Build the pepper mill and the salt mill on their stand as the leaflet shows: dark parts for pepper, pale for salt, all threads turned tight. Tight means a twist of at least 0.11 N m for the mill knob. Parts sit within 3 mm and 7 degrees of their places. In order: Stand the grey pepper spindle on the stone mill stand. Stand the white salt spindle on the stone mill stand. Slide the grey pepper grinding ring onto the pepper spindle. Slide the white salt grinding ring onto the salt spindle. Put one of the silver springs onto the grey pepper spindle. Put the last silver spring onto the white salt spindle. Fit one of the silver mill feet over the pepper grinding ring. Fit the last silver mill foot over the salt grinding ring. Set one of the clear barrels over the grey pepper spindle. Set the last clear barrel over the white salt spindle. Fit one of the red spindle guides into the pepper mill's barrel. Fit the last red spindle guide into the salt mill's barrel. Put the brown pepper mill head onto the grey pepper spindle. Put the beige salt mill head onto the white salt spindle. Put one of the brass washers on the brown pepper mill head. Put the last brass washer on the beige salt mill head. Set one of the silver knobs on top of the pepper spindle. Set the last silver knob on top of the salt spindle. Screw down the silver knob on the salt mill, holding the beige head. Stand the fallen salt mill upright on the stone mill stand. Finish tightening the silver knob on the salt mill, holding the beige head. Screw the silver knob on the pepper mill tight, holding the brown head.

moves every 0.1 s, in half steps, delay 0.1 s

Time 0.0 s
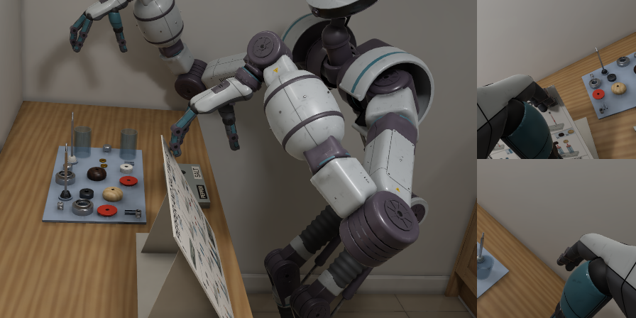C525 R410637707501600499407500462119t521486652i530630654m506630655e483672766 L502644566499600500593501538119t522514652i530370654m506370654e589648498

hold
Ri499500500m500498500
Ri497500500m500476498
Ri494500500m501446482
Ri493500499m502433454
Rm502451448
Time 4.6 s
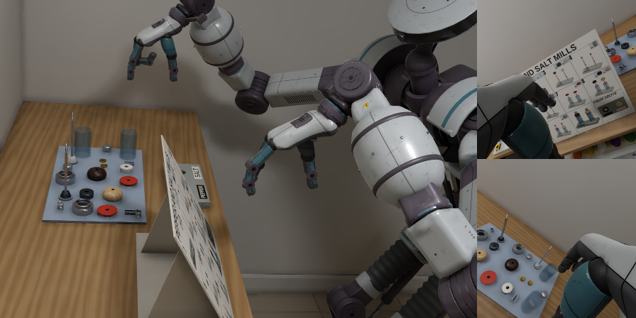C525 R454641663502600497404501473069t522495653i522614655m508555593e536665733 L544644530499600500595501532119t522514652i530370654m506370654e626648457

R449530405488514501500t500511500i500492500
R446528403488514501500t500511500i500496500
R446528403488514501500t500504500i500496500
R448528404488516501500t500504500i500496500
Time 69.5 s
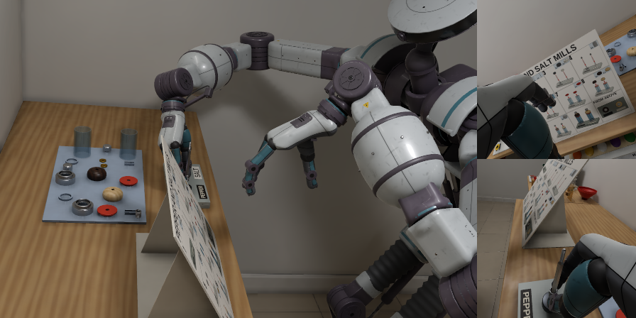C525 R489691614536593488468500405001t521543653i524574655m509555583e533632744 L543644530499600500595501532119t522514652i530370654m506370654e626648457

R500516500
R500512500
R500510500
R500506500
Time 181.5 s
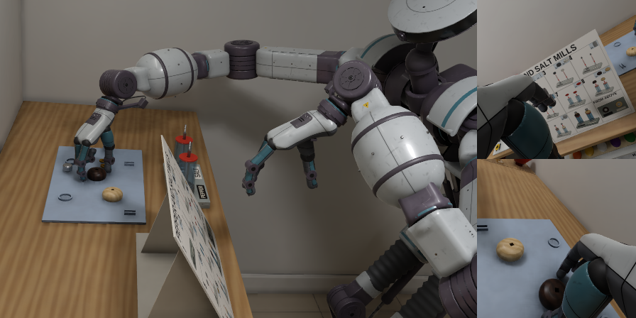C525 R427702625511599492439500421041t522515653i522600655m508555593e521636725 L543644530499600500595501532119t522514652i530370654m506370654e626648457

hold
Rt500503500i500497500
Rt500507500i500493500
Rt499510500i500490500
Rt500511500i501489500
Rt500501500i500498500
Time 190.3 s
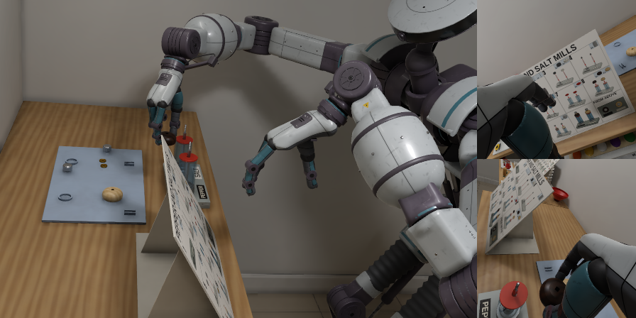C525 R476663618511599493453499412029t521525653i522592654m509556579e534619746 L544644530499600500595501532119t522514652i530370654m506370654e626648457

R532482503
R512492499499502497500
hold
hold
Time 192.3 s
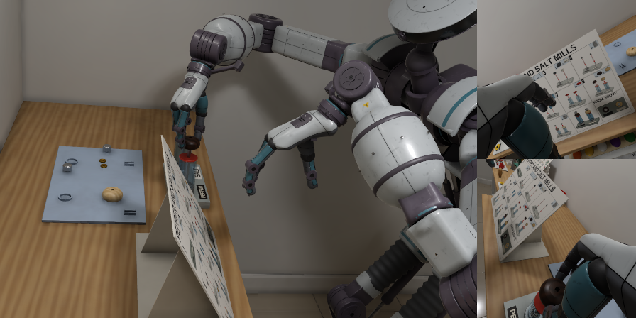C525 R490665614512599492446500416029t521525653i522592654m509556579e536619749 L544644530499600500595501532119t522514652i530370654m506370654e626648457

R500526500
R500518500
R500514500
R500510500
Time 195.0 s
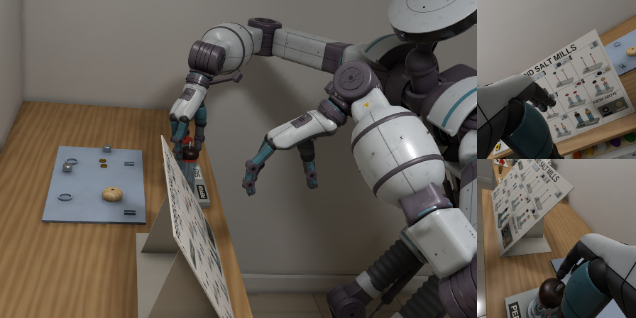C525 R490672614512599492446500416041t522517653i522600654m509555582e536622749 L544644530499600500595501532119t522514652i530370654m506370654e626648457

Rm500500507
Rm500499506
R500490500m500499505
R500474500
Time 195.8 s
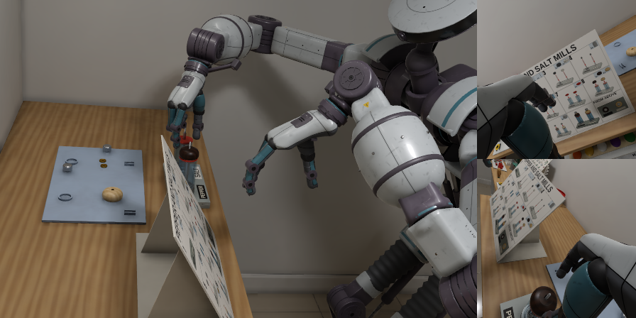C525 R487661614511599492446499416042t521515653i522600654m509554593e535619748 L544644530499600500595501532119t522514652i530370654m506370654e626648457

R404508490500526500500e472494466
R402528491500532500500e471502463
R409536490502536501500e473508464
R415542491501538503500e475512465
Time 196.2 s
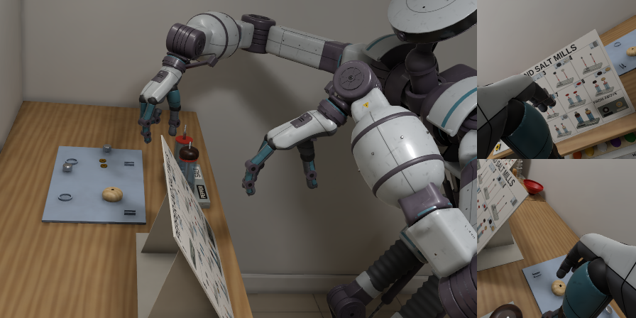C525 R468663612511599490432500427042t521515653i522600654m509554593e530618741 L543644530499600500595501532119t522514652i530370654m506370654e626648457

R422544490500538504500e477512466
R428556493499538502500e480518470
R435566492499536502500e481522470
R443578494501536503500e483528471
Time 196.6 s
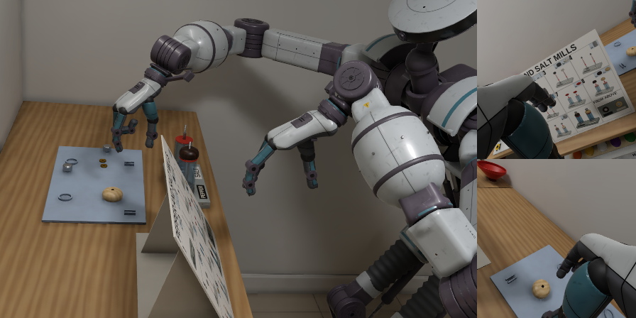C525 R453672610508599488415501447042t521515653i522600654m509554593e525621734 L544644530499600500595501532119t522514652i530370654m506370654e626648457

R458578495501530503500e485530472
R477566497501522503500e491526482
R491544500501512503500
R499522502
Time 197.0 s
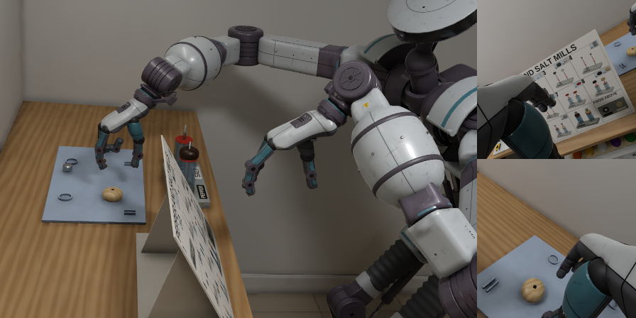C525 R445686609506599487407501463042t521515653i522600654m509554593e522626729 L543644530499600500595501532119t522514652i530370654m506370654e626648457

R500504500499502502500
hold
hold
R499510479
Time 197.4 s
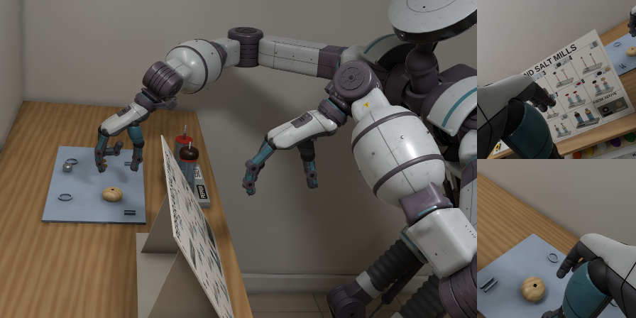C525 R445687609505599487407500464042t521515653i522600654m509554593e522627729 L544644530499600500595501532119t522514652i530370654m506370654e626648457

R496520460
R493534447
R492542453
R497544471e488516471
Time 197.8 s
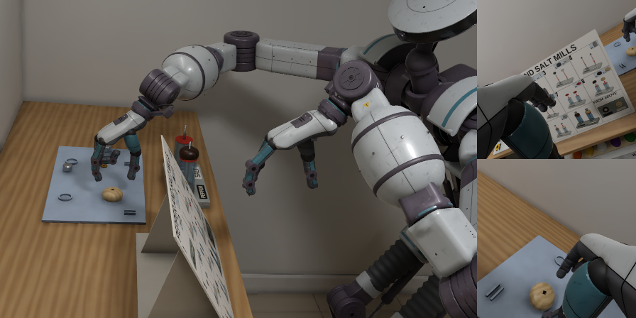C525 R444692601505599487407500464042t521515653i522600654m509554593e519629723 L544644530499600500595501532119t522514652i530370654m506370654e626648457

R498540490e496512489
R499534502
R502532501
R500520500
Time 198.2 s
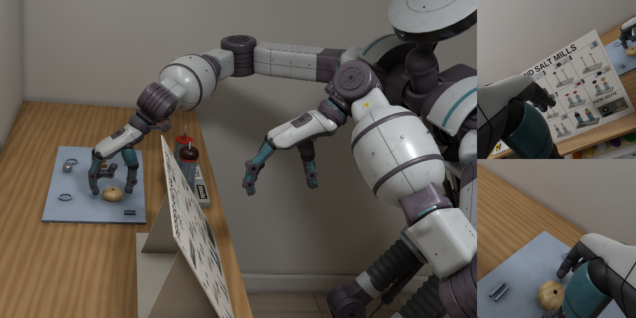C525 R444700599505599487407500464042t521515653i522600654m509554593e518632719 L544644530499600500595501532119t522514652i530370654m506370654e626648457

hold
hold
hold
hold
Rt500504500i500496500
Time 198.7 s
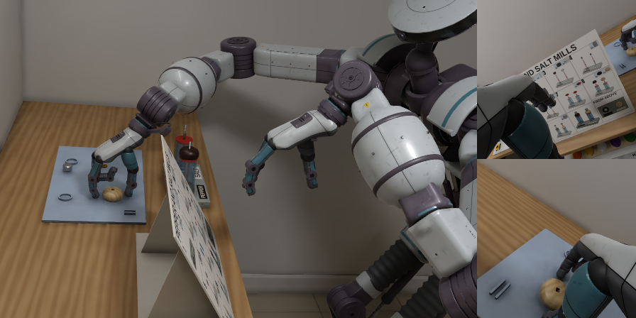C525 R444702599505599487407500464042t521515653i522600654m509554593e518634719 L544644530499600500595501532119t522514652i530370654m506370654e626648457

Rt500507500i500493500
Rt500510500i500490500
Rt500511500i501489500
Rt501500500i500499500
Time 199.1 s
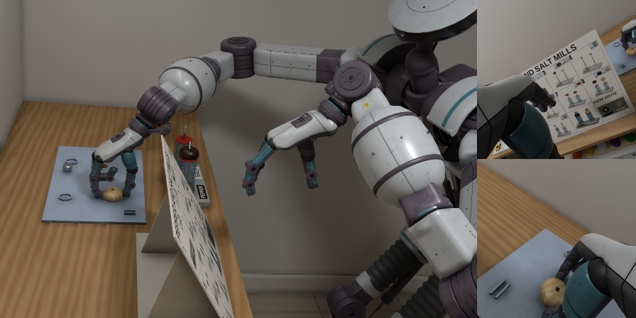C525 R444702599505599487407500464033t521521653i522594654m509554593e518634719 L544644530499600500595501532119t522514652i530370654m506370654e626648457

Rt501504499i501496499m500500499
Rt501509498i501490498m500499496
Rt500513498i501488498
R500492500m500500496
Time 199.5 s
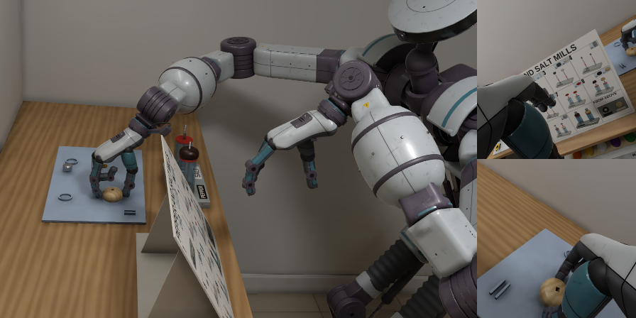C525 R444702599505599487407500464030t522523653i522592654m509554590e518634719 L544644530499600500595501532119t522514652i530370654m506370654e626648457

R500478500t501514498i502486498m500500496
R505452507m500500496
R513426518m500500496e509464527
R525408535500498500500e518454545
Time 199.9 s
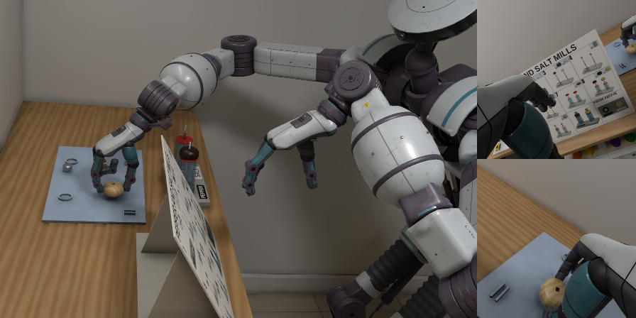C525 R445696600505599487407500464029t521523653i522591654m509554585e518632720 L543644530499600500595501532119t522514652i530370654m506370654e626648457

R539406551m500500496e526456556
R547414566501496498500e539462573
R553420573501492498500m500500497e546466577
R555426577501490498500m500501498e553468581
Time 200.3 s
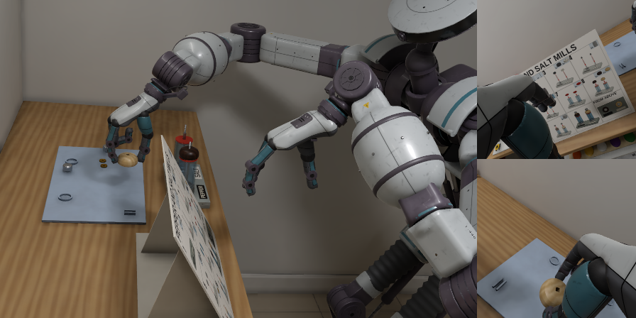C525 R452678611504599487407499462029t521523653i522591654m509554581e523624731 L544644530499600500595501532119t522514652i530370654m506370654e626648457

R558430581501490498500
R560432582501490498500
R560432582501488498500
R560436582501488498500
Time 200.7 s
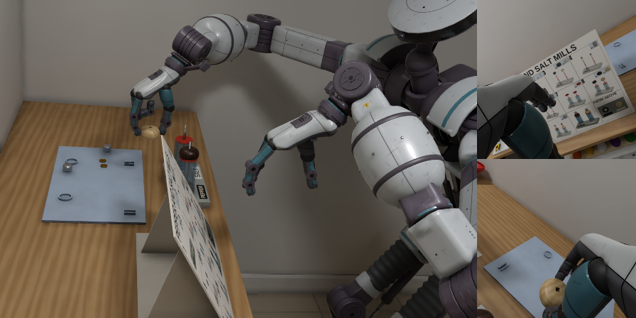C525 R464663626505599488410499456030t521523653i522591654m509555580e535618747 L544644530499600500595501532119t522514652i530370654m506370654e626648457

R560440586499490497500
R561460584499490497500
R558486581501492498500
R545514563502494496500
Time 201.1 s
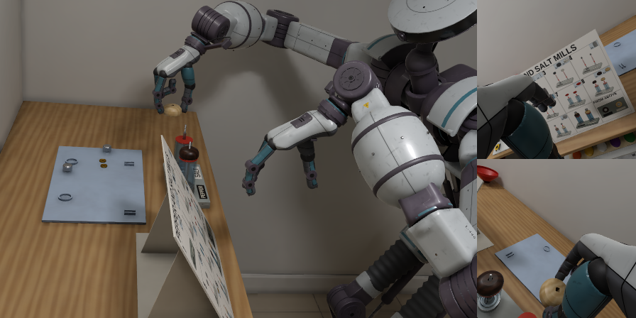C525 R476653643506599488414499450030t521523653i522591654m509555580e550616762 L544644530499600500595501532119t522514652i530370654m506370654e626648457

R526534538502496496500
R509538513
R501522503501498498500
R498506499e503494504
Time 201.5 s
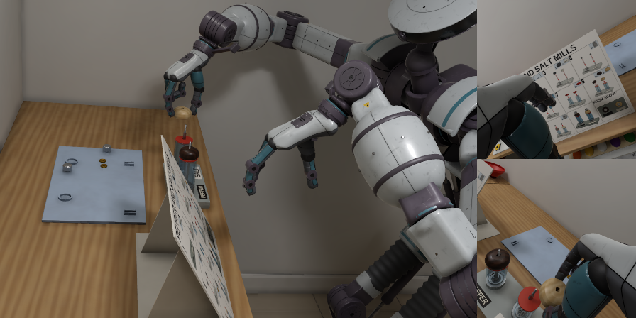C525 R481659650507599489415500448030t521523653i522591654m509555580e559617768 L544644530499600500595501532119t522514652i530370654m506370654e626648457

hold
hold
hold
R504500493
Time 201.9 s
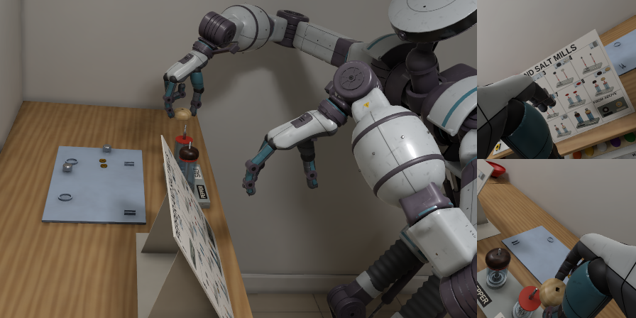C525 R481659650507599488415500447030t521523653i522591654m509555580e559616769 L544644530499600500595501532119t522514652i530370654m506370654e627648457

R508500484
R513500475
R517500471
R515502474
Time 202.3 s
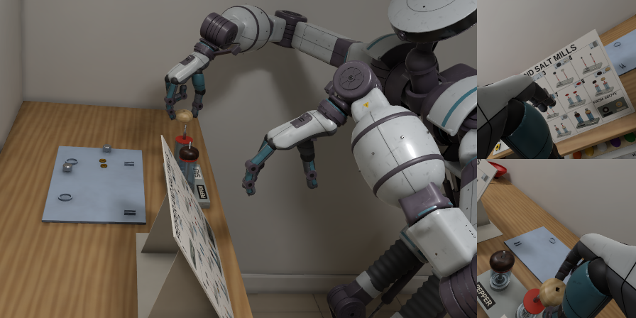C525 R482659647507599489415500447030t521523653i522591654m509555580e558616768 L544644530499600500595501532119t522514652i530370654m506370654e626648457

R510502480
R505504489t503515498m500501499
R502508496
R502512501
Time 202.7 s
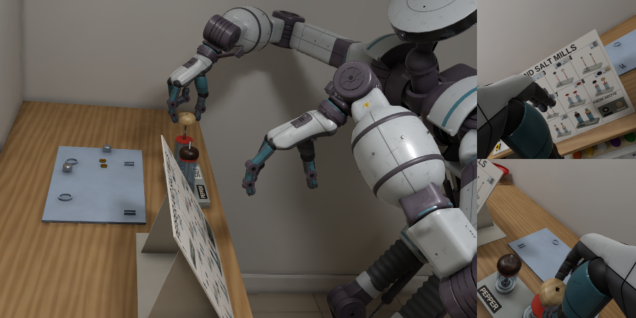C525 R484659643507599489415500447030t522523653i522591654m509556579e556617766 L543644530499600500595501532119t522514652i530370654m506370654e626648457

R500516500
R500520500
R500524500
R500530500
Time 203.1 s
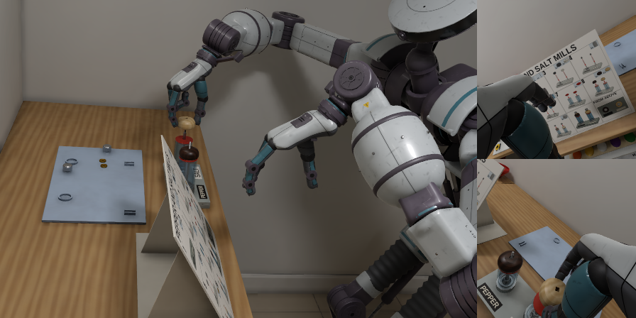C525 R484663643507599489415500447030t522523653i522591654m509556579e556617766 L544644530499600500595501532119t522514652i530370654m506370654e627648457

R500534500
R500534500
R500526500
R500518500
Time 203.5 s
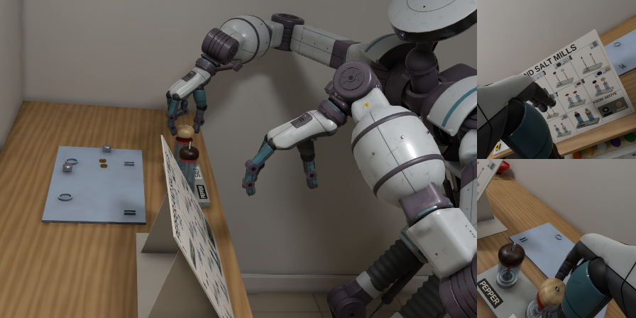C525 R484669643507599489415500447030t522523653i522591654m509556579e556619766 L544644530499600500595501532119t522514652i530370654m506370654e627648457

R500512500
R500510500t500514498
R500508500
hold
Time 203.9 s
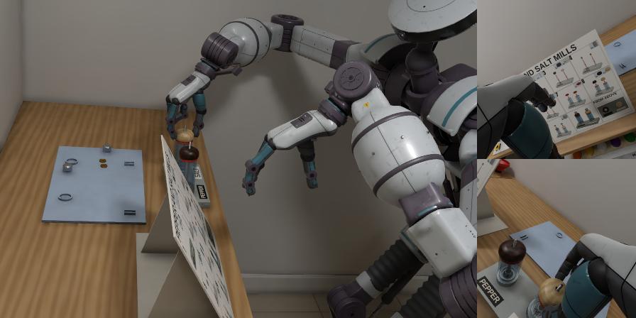C525 R484672643507599489415500447030t522523653i522591654m509556579e556620766 L544644530499600500595501532119t522514652i530370654m506370654e627648457

hold
Rt501507499i501493499
Rt501500500i500499500
Rt500499500i500501500
hold
Rt500499500i500501500
Ri500501500
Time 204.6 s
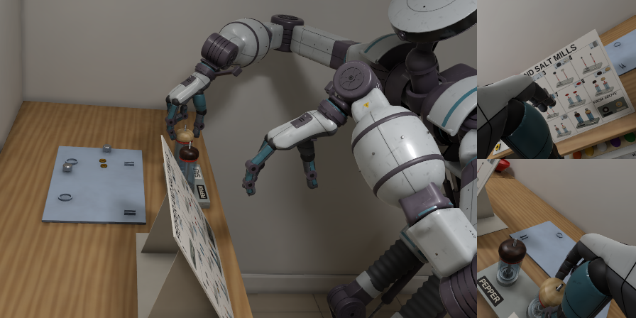C525 R484672643507599489415500447033t522521653i522593654m509556579e556620766 L544644530499600500595501532119t522514652i530370654m506370654e627648457

Rt500495500i500505500m500500501
Rt500494500i500506500m500499506
Rt499496500m500500507
Rm500500507
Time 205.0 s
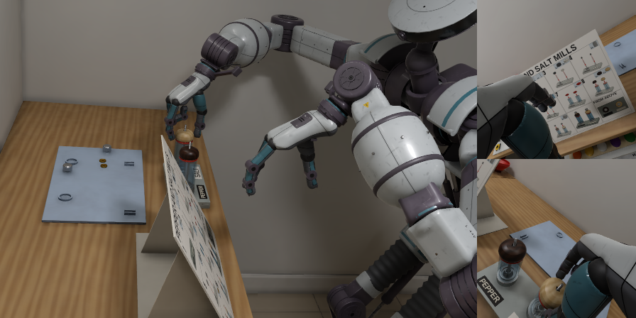C525 R484672643507599489415500447040t522517653i522598654m509555582e556620766 L544644530499600500595501532119t522514652i530370654m506370654e626648457

R500488500m500500507
R500466500t500501500m500499506
R496440498m500499505e497480501
R487420494
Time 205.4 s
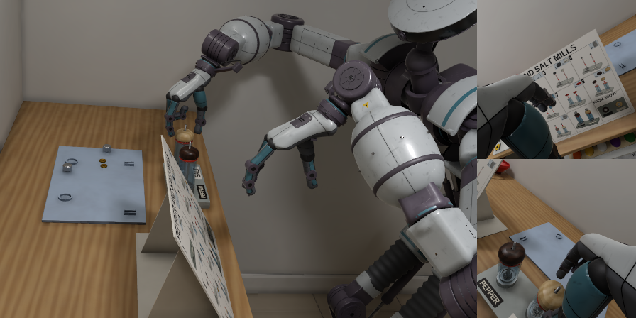C525 R484668643507599489415500447040t521516653i522599654m509555591e556619766 L543644530499600500595501532119t522514652i530370654m506370654e626648457

R474428489
R463462484500500500500
R464496486
hold
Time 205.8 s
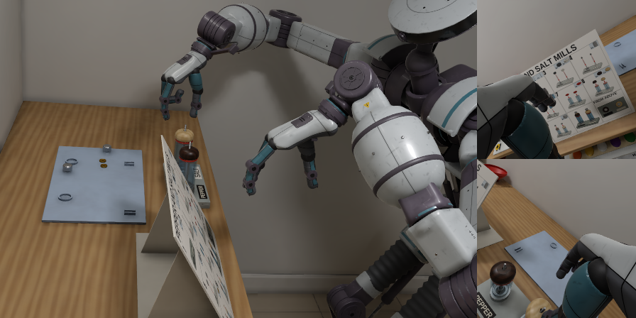C525 R479657641507599488415500447040t521517653i522599654m509554592e552616764 L544644530499600500595501532119t522514652i530370654m506370654e626648457

R494500499
hold
hold
hold
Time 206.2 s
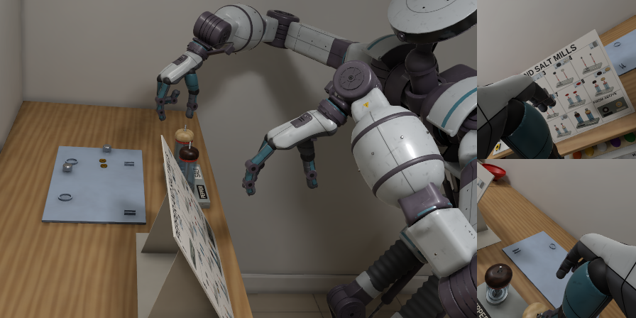C525 R477657640507599488415500447040t521517653i522599654m509554592e550616762 L544644530499600500595501532119t522514652i530370654m506370654e626648457

Rt500497501i499505501
Rt500487501i499514501
Rt500477500i500524499
Rt500476498i500523497
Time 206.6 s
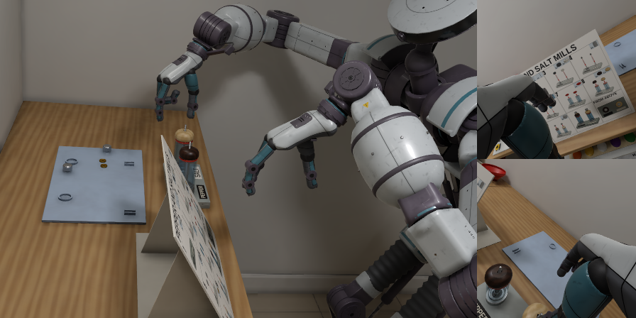C525 R477657640507599488415500447052t521509654i521609656m509554592e550616762 L543644530499600500595501532119t522514652i530370654m506370654e626648457

Rt500481497i501516497
Rt500490498
hold
hold
R483514507t500506501i500493502
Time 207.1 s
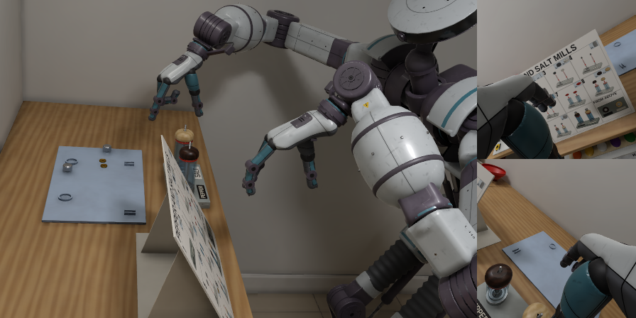C525 R477657640507599488415500447086t521486652i522629652m509554592e550616762 L544644530499600500595501532119t522514652i530370654m506370654e626648457

R462528517502502501500t500509501i500488502
R438544525504504502500t500511501i500486502
R425552529505504503500t500511500i500488500
R418558535505506503500t500511500i500489500e486510488
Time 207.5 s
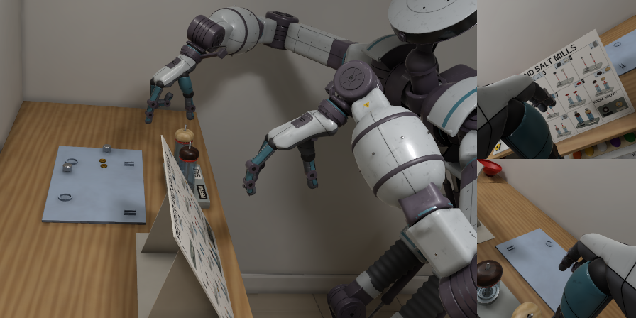C525 R473661642507599489415500448074t522493653i522620654m509554592e550618761 L544644530499600500595501532119t522514652i530370654m506370654e626648457

R417560536506506505500t500511500i500495500e483508485
R415558536506508505500t500506500i500495500
R416562534506506505500t500506500i500496500
R415560536506508505500t500502500i500497500
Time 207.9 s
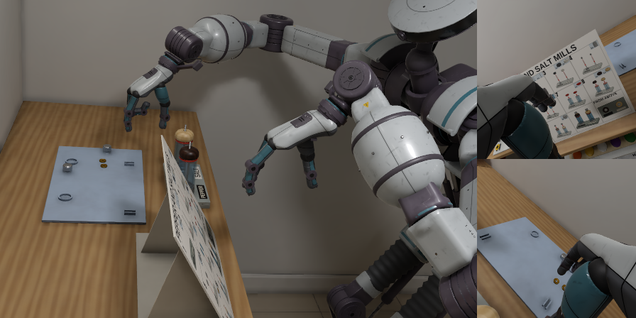C525 R456672649504600493413500451055t522506653i522609655m509554592e546620758 L543644530499600500595501532119t522514652i530370654m506370654e626648457

R416560534508506506500t500508500i500493500m500500498
R418558535506506505500t500502500i500499500m500500501
R421554532506506505500m500500501e471514470
R435544528e477510475
